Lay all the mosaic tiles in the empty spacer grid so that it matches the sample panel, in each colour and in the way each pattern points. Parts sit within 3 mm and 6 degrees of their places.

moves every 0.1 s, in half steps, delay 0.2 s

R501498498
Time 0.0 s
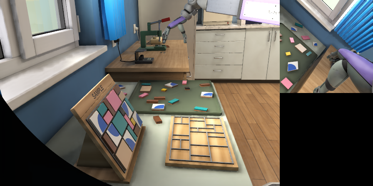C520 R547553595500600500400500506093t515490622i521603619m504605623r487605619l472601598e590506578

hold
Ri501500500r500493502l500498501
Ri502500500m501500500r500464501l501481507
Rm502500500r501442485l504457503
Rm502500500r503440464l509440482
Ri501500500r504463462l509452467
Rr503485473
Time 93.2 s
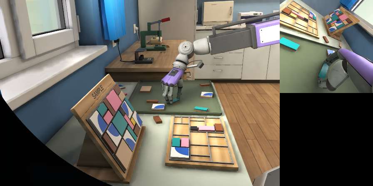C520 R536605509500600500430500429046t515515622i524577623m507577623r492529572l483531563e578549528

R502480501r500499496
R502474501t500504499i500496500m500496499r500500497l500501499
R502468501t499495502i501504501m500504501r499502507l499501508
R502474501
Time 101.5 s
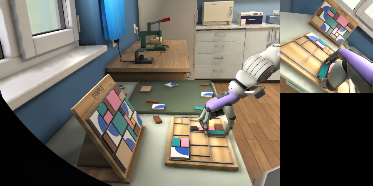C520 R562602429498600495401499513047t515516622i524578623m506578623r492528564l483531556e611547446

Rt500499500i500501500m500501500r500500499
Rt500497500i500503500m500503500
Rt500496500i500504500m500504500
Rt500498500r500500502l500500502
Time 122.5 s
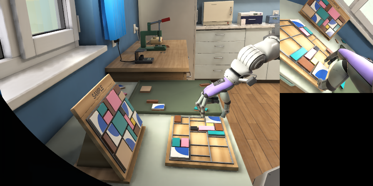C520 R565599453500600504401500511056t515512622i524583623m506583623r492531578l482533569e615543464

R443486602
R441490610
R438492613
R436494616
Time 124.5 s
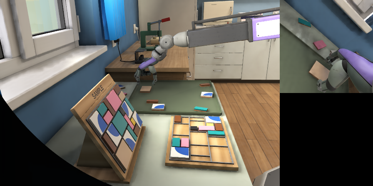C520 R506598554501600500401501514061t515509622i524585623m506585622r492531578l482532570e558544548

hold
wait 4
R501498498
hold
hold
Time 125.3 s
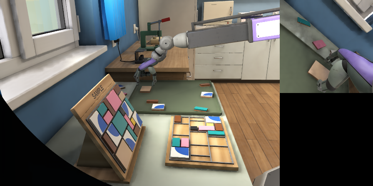C520 R506599555500600500401500514061t515509622i524585623m506585622r492531578l482532570e558545549

hold
R503514500
R503528500
R501528498
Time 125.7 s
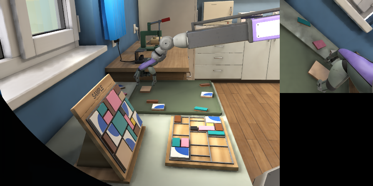C520 R505599555500600500401500514061t515509622i524585623m506585622r492531578l482532570e558545548

R501520498
R502508501
hold
hold
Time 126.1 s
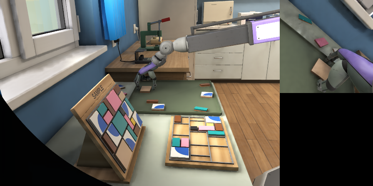C520 R505605554500600500401500514061t515509622i524585623m506585622r492531578l482532570e558550548

Rt500502500i500496500m500498500
Rt500506500i500492500m500495500
Rt500509500m500492500
Rt500510500i500494500m500495500
Ri500496500m500496500
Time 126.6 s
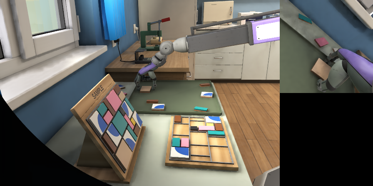C520 R506605555500600500401500514059t515510622i524583623m506584623r492531578l482532570e558550548

Rt500498499i499499500m500499500
Rt500502499i499497500m500497500r500500498l501500499
Rt500507499i499495500m500495499r500499496l501499496
R503498500t501511499i500494500m500495499l502499496
Rt501511499i500493500m500494499r500499496l502499496
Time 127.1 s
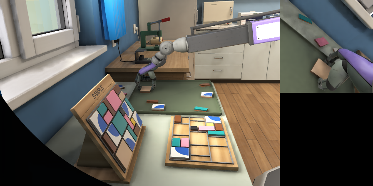C520 R505605555500600500401500514048t515514622i524578623m506578623r492531577l482532569e558550548

R503496500t501512498i500492499m500493499r500499496l501499496
Ri499492499r500499496l501499496
R500494500t501513498r500499496l501499496
R500492500r500499496l501500496
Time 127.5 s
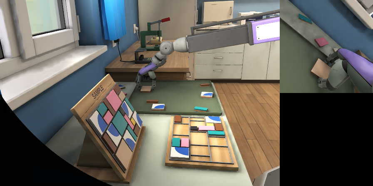C520 R506605555500600500401500514047t515515622i524576623m507577623r492530573l483531564e558550548

R502488501i499494500r500499496
R502480501r500499496l500500498
R502472501r500499496l500500498
R503468500
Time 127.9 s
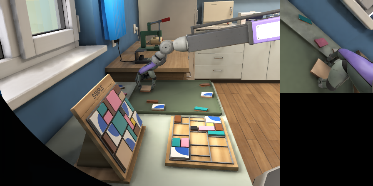C520 R506604555500600500401500514047t515515622i524576623m507576623r492528568l484530559e558549548

R503470500
R503480500i500493499r500501498l500501500
R502490501
hold
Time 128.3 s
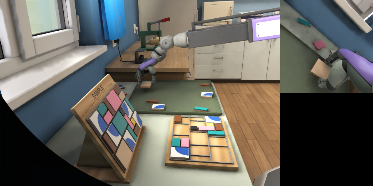C520 R506598555500600500401500514046t515515622i524576623m507577623r492528566l484530557e558545548

Rr500501497
R501496498
R505490489
R510484475
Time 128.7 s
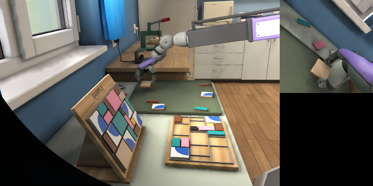C520 R506598555500600500401500514046t515515622i524576623m507577623r492529565l483531556e558544548

R519482452
R525484430
R532486405
R538488385
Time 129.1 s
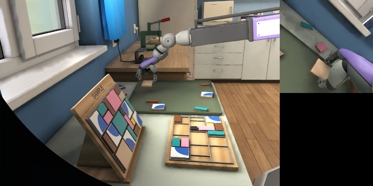C520 R508595547500600500401500514046t515515622i524576623m507577623r492529564l483531556e560542543

R543488376
R544490370
R544492367498502499500
R544494367
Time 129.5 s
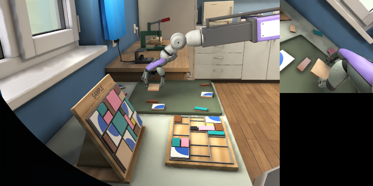C520 R516593524499600500401499514046t515515622i524576623m507577623r492529564l483531556e568540524

R545496366
R544496367
R544496367
R543498369
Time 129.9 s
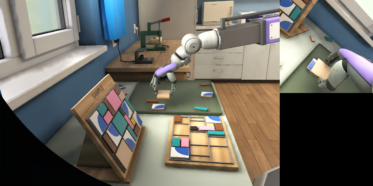C520 R525592495500600500401500515046t515515622i524576623m507576623r492529564l483531556e577539500

R543500369
R544500367
R545500368
R545500368
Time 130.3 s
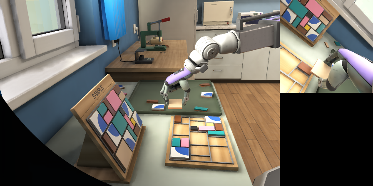C520 R534593468500600500401500515046t515515622i524576623m507576623r492529564l483531556e586539477

R544502367498502499500
R543502369
R543504369
R543506372
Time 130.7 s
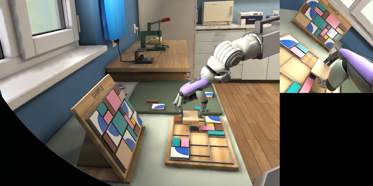C520 R544593440500600500401500516046t515515622i524576623m507576623r492529564l483531556e593540454

R540510379
R536512393
R528512415497500500500
R522512437
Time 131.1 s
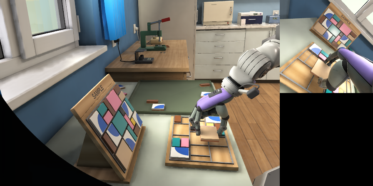C520 R553596413500600500401500516046t515515622i524576623m507576623r492529564l483531556e600541430

R514512463
R508510481
hold
hold
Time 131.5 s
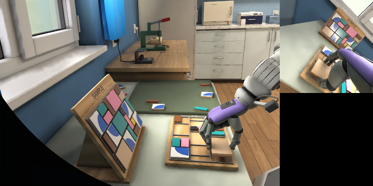C520 R557599401500600500401500517046t515515622i524576623m507576623r492529564l483531556e603544418

R500498503
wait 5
R500496503
Rt502513498m499494499
R500498503
hold
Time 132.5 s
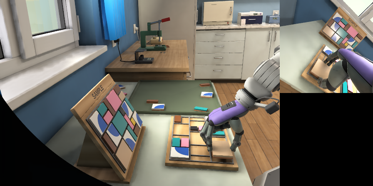C520 R557599401500600499401500516046t515515622i524576623m507576623r492529564l483531556e604545417

hold
hold
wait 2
R500504500508500503500
R500510500514498505500
